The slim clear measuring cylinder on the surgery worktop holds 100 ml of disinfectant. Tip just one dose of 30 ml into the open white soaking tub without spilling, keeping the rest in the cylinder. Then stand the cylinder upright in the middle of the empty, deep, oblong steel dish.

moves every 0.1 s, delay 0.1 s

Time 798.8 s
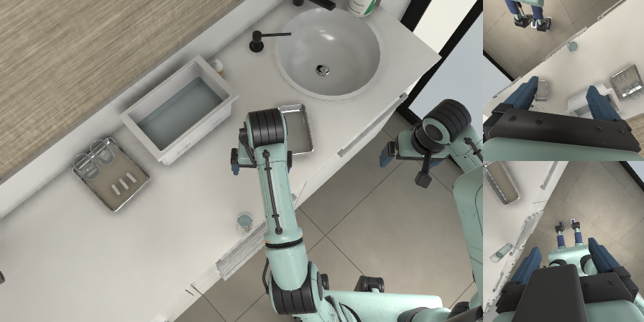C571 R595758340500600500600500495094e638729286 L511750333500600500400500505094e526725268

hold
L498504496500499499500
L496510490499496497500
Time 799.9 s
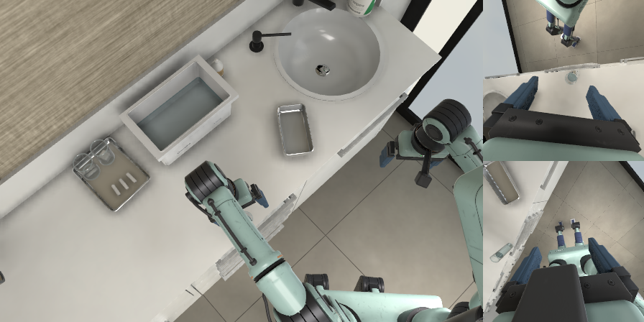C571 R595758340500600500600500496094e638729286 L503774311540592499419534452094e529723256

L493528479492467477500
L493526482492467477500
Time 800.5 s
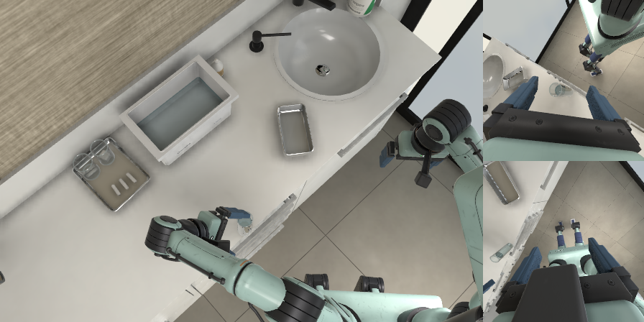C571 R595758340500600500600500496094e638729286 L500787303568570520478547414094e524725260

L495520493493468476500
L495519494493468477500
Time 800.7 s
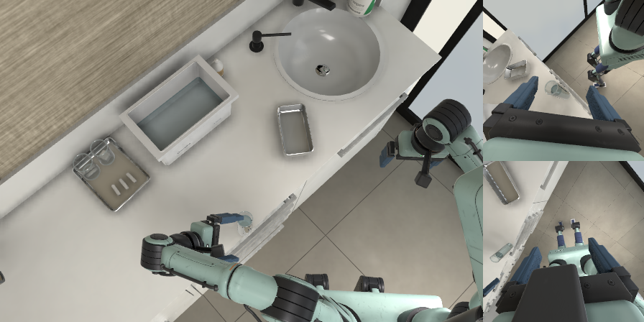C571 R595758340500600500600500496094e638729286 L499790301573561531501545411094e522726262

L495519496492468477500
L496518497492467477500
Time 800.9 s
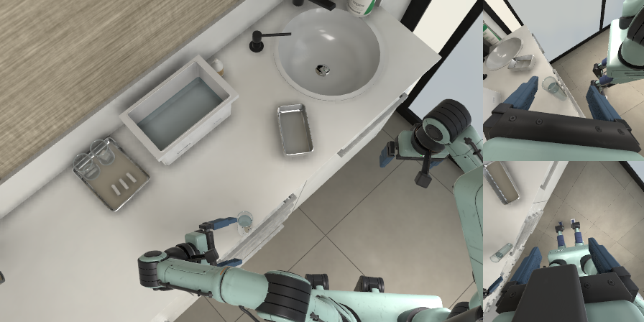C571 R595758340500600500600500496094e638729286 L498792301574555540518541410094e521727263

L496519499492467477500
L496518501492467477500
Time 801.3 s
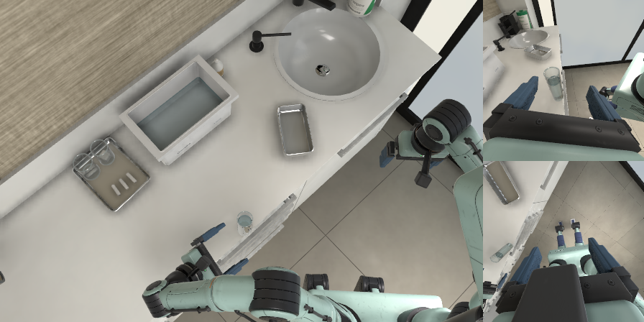C571 R595758340500600500600500496094e638729286 L497799301565538566564519425094e516729265

L499517507494473481500
L500513507495480486500
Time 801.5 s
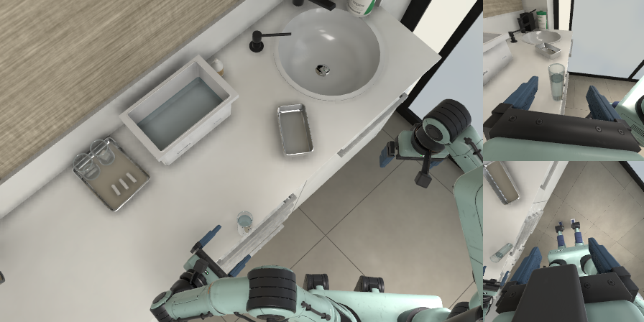C571 R595758340500600500600500496094e638729286 L496802302558533575577508437094e515730266

L501509505497487491500
hold
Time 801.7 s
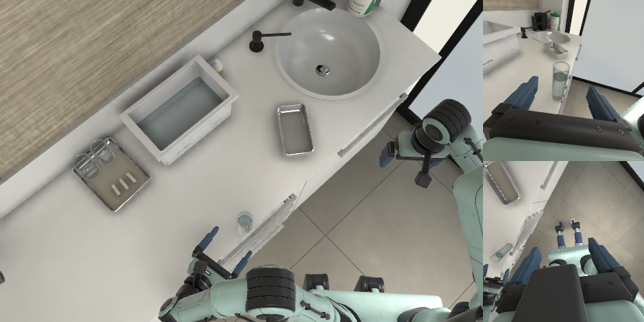C571 R595758340500600500600500496094e638729286 L497804303552531579583501445094e515730266

hold
hold
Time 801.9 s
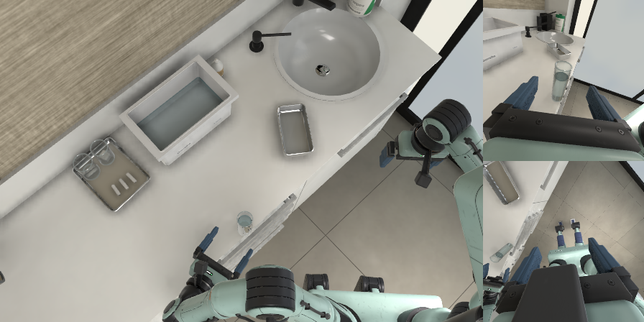C571 R595758340500600500600500496094e638729286 L497805303551531580584500446094e515730266

L500500501500500500492
L502503505
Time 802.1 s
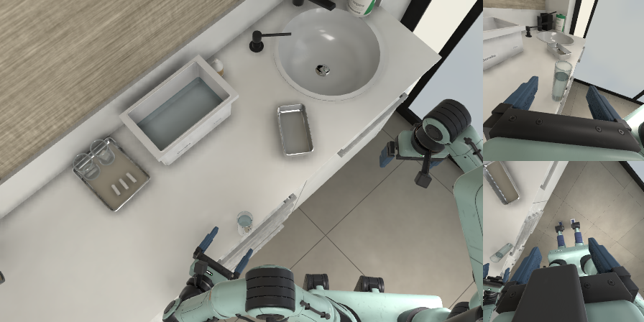C571 R595758340500600500600500496094e638729286 L497805303551531580584500446091e515730266

L505508510500500500492
L511515519
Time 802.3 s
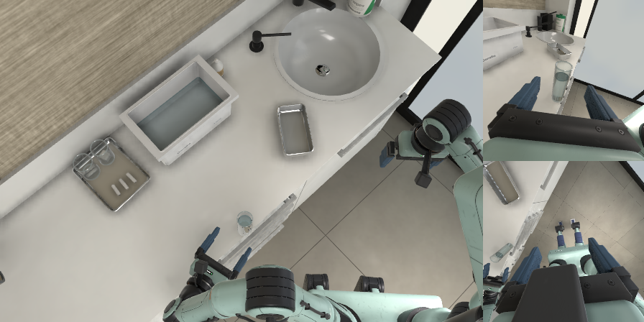C571 R595758340500600500600500496094e638729286 L497806305551531580584500446078e514730266

L516520527500500500495
L519522533
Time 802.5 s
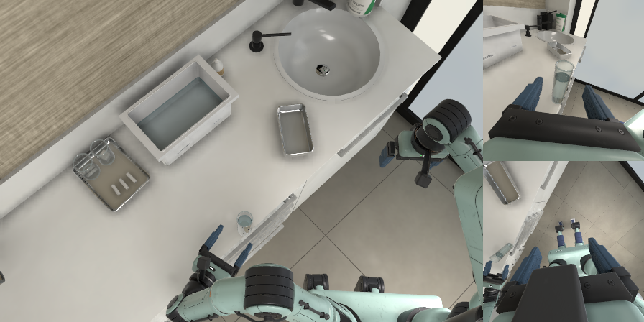C571 R595758340500600500600500496094e638729286 L499809309551530580584500446073e514731267

L520521535500500501496
L519517532
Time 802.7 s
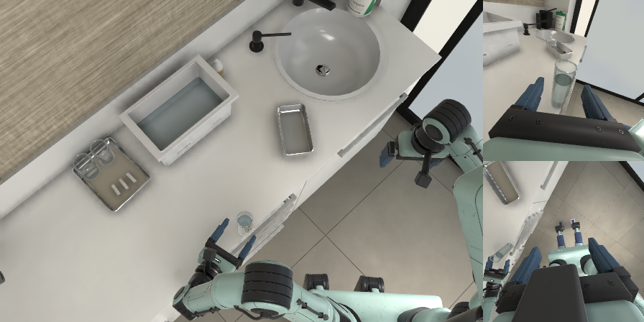C571 R595758340500600500600500496094e638729286 L503812315551530580584500446069e513731269

L516513526500500500494
L512508518
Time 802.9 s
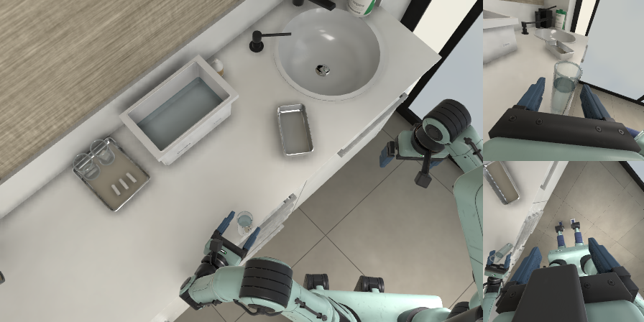C571 R595758340500600500600500496094e638729286 L505815319551531580584500446063e513732270

L508505512
hold
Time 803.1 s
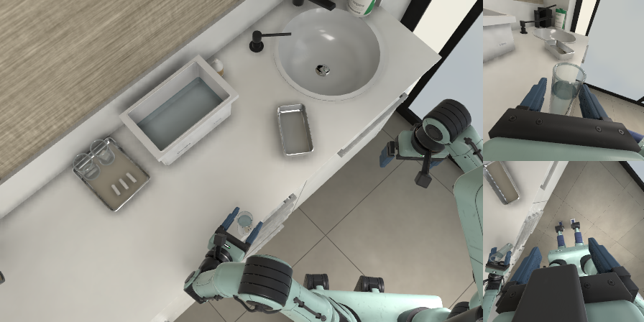C571 R595758340500600500600500496094e638729286 L507816322551530580584500446063e513732271

L502501503
hold
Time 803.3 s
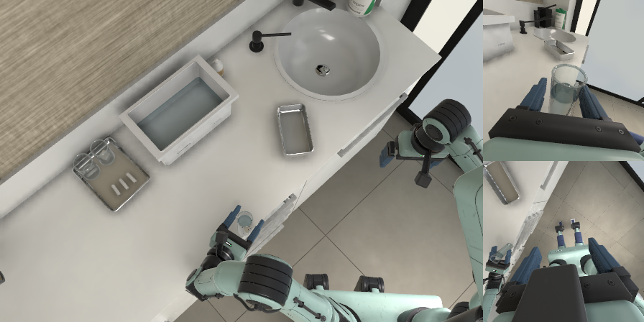C571 R595758340500600500600500496094e638729286 L508816323551530580584500446063e513732271

L500500500500500501491
hold
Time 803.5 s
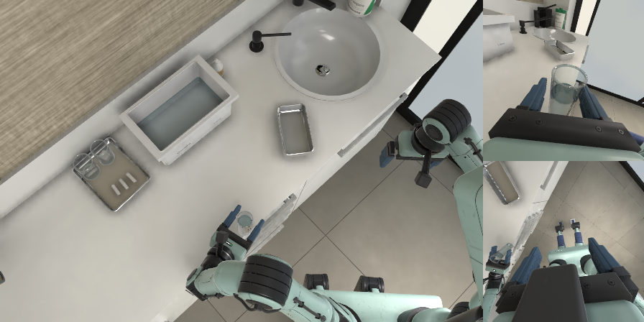C571 R595758340500600500600500496094e638729286 L508816323551531580584500446054e513732271

hold
hold
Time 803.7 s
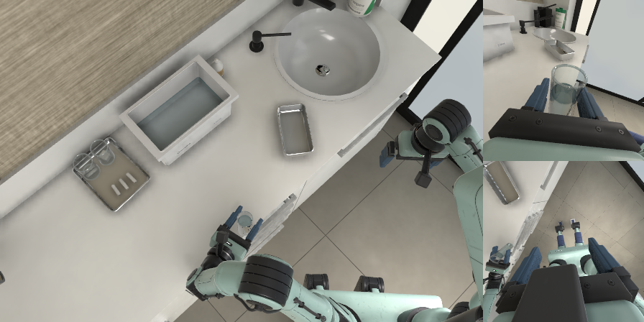C571 R595758340500600500600500496094e638729286 L508816323551531580584500446054e513732271

L500500500500500500487
hold
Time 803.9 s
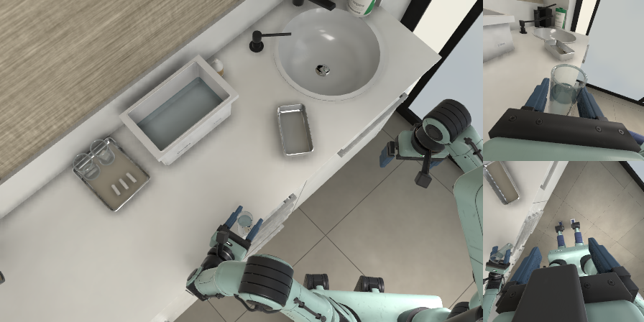C571 R595758340500600500600500496094e638729286 L508816323551531580584500446045e513732271

hold
hold
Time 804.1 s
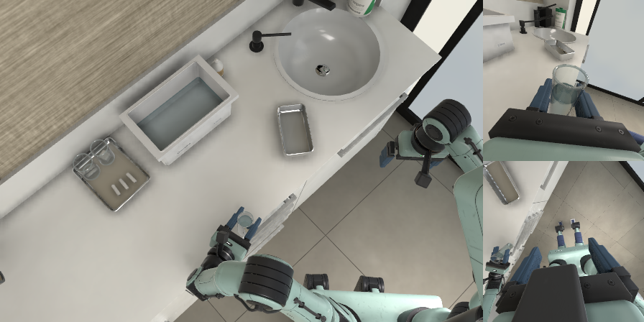C571 R595758340500600500600500496094e638729286 L508816323551531580584500446045e513732271

L500493500500500500495
L499483501
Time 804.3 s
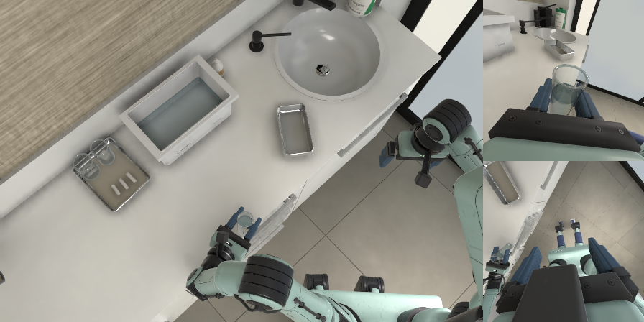C571 R595758340500600500600500496094e638729286 L508816323551531580584500446045e513732271

L499466503500498500500
L497451506500496500500
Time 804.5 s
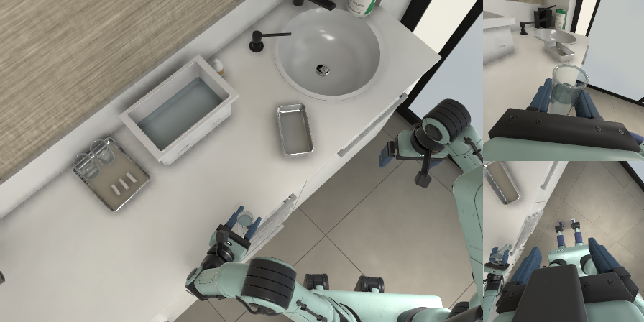C571 R595758340500600500600500496094e638729286 L508812323551531580585500447045e516730268

L493442515500492499500
L489440524499488498500
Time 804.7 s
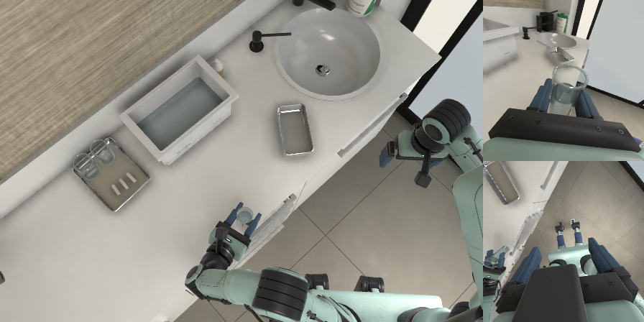C571 R595758340500600500600500496094e638729286 L507802325548531582586500450045e523726261

L485447536496485492500
L482456544494484485500
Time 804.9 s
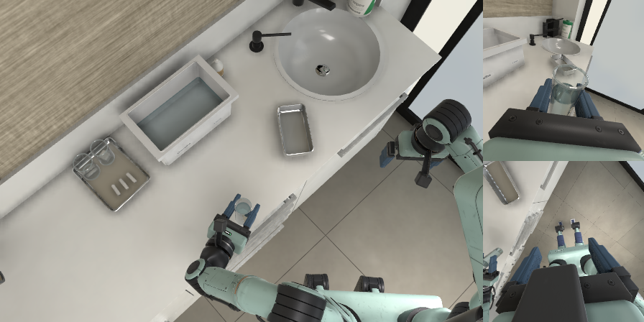C571 R595758340500600500600500496094e638729286 L505793330542531585590497457045e529723255

L480467550492485479500
L479475553492486476500
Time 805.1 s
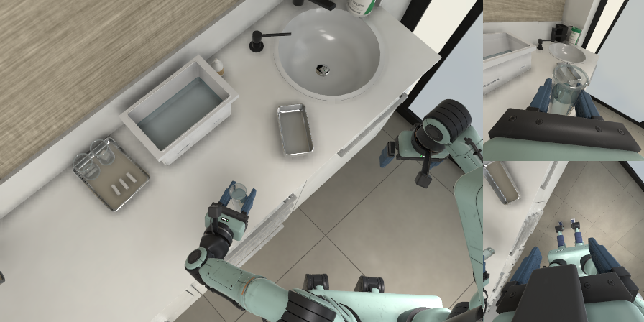C571 R596758340500600500600500496094e638729286 L502788336538531587592489463045e530723254

L478482557492487474500
L477486560493488473500
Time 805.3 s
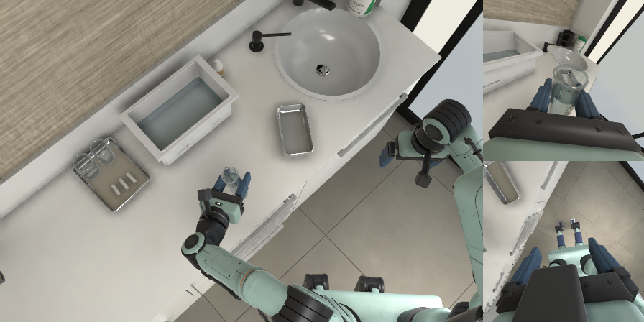C571 R595758340500600500600500496094e638729286 L498783347535530589592470473045e527724258

L476491564494489474500
L475495566495490475500
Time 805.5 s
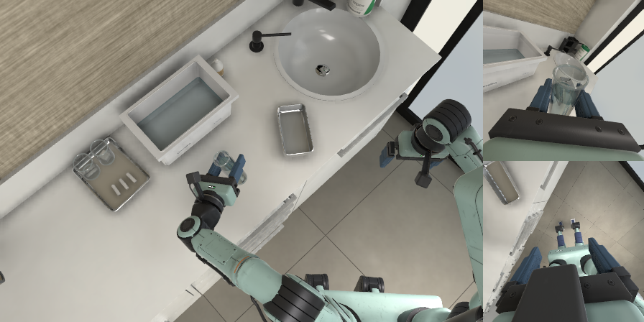C571 R595758340500600500600500496094e638729286 L494781357534528590587456480045e523726263

L475498567496490477500
L475500566497491478500
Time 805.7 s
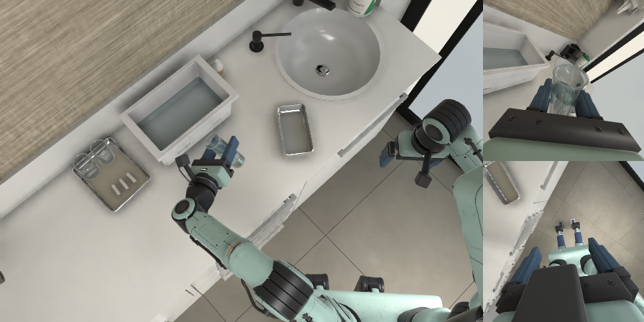C571 R595758340500600500600500496094e638729286 L491780366533526590583446485045e521727267

L476502563498492481500
L477504560498493484500
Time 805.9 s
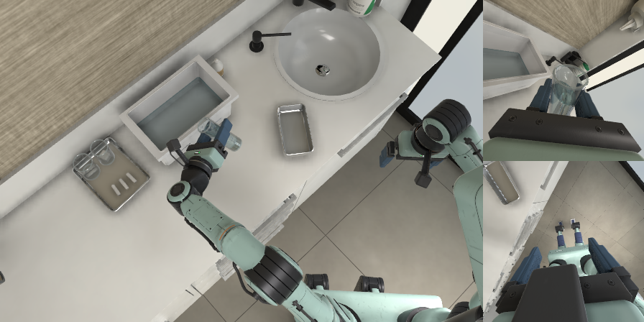C571 R595758340500600500600500496094e638729286 L487780377532524592576436490045e516731274

L479505555499495487500
L481505551499496489500
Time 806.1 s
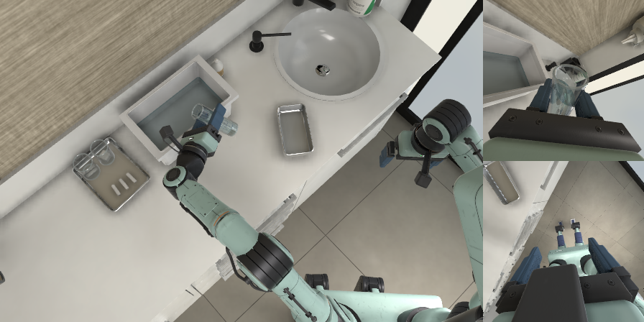C571 R595758340500600500600500496094e638729286 L482780389531522593569428494045e511738284

L483505545500496491500e483530530
L485506539500497493500
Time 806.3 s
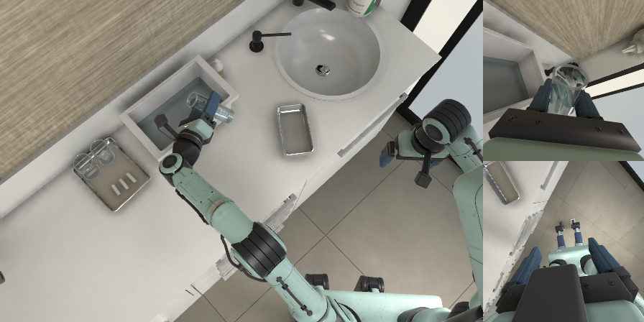C571 R595758340500600500600500496094e638729286 L479781397530520593565424495045e509743290

L487505529500497495500
L491505520
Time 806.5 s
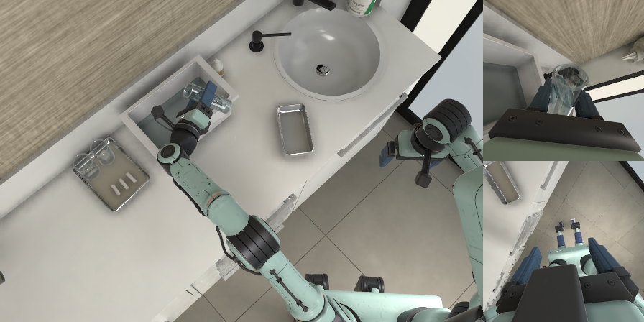C571 R595758340500600500600500496094e638729286 L477782403529519594563422496045e506748294

L495503511
L499502505500500499500
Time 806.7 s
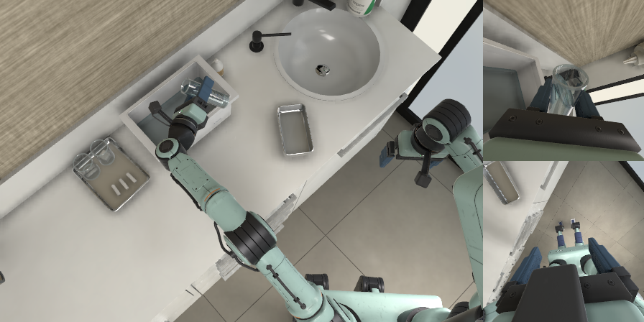C571 R595758340500600500600500496094e638729286 L476782405529519594562422497045e506750295

hold
hold
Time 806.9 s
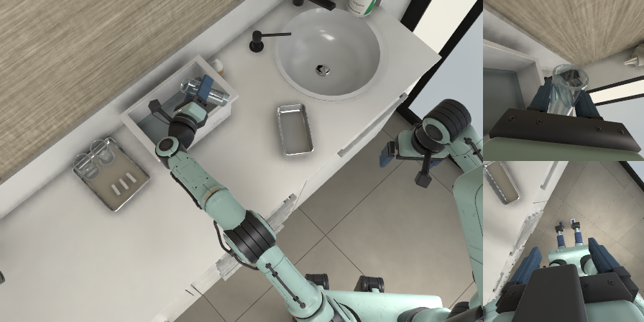C571 R595758340500600500600500496094e638729286 L476782406529519594561421497045e506750296

hold
L500503500499500493500
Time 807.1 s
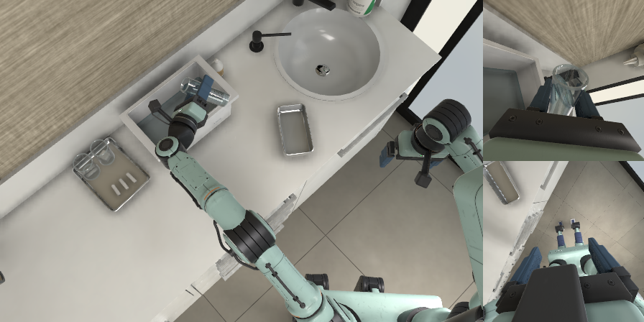C571 R595758340500600500600500496094e638729286 L476782406529519594561421497045e505750296

L501505500499500486500
L501503500499500481500
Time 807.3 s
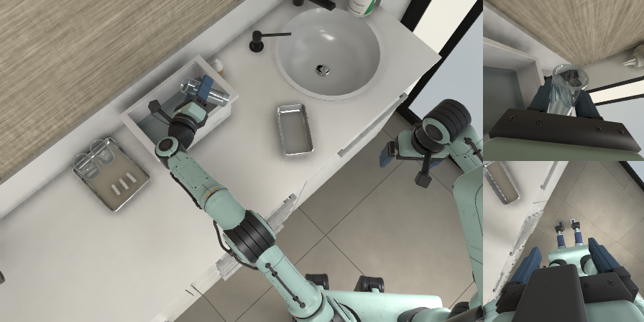C571 R595758340500600500600500496094e638729286 L476783406530518594556417497045e505751296

L501498500499500479500
L501494500499500480500
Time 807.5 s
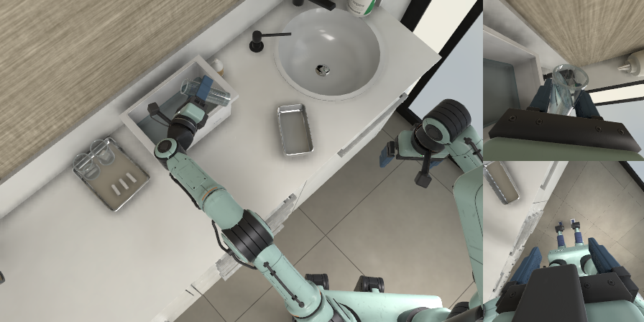C571 R595758340500600500600500496094e638729286 L476783406532514594546411498045e504752297

L501492500499500481500
L501492500499500483500
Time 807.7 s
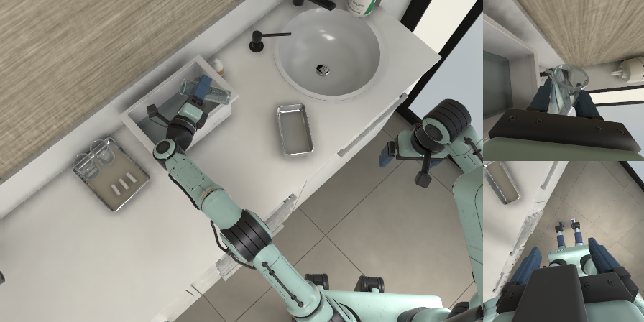C571 R595758340500600500600500496094e638729286 L476782406533512594538408498045e504753297

L500492499499500486500
L499494499500500489500
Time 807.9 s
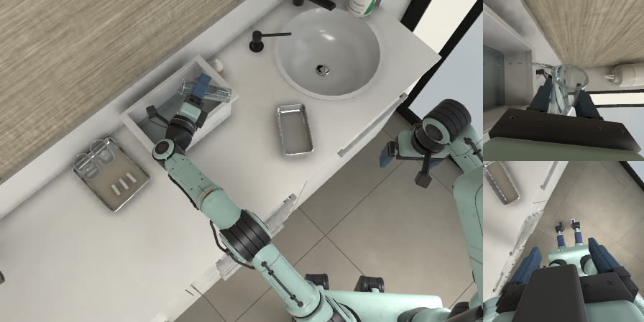C571 R595758340500600500600500496094e638729286 L476781406534509594527404499045e503753297

L499496500500500493500
L500498500500500496500
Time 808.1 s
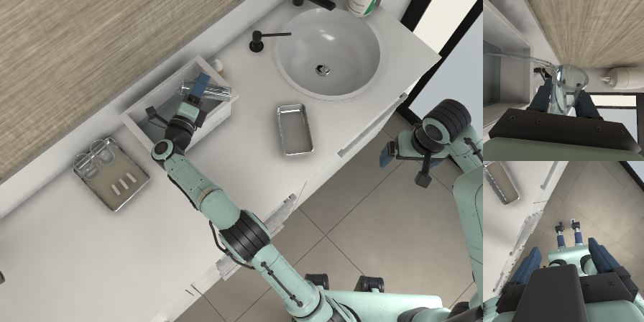C571 R595758340500600500600500496094e638729286 L476780406534507594523403499045e503753297

hold
hold
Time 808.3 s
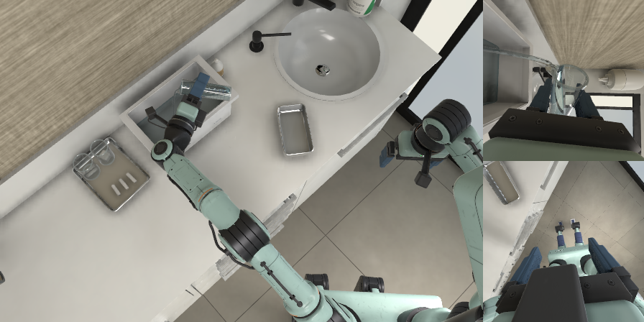C571 R595758340500600500600500496094e638729286 L476780406535506594521402499045e503754297

hold
hold
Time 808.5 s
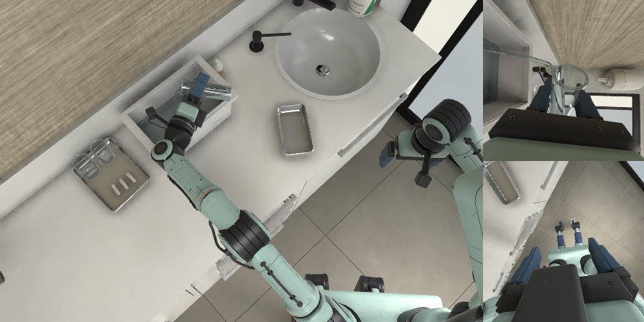C571 R595758340500600500600500496094e638729286 L476780406535506594521402499045e503753297

hold
hold
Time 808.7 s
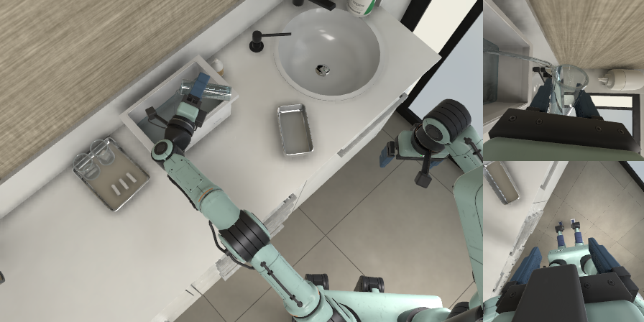C571 R595758340500600500600500496094e638729286 L476780406535506594521402499045e503753297

hold
hold
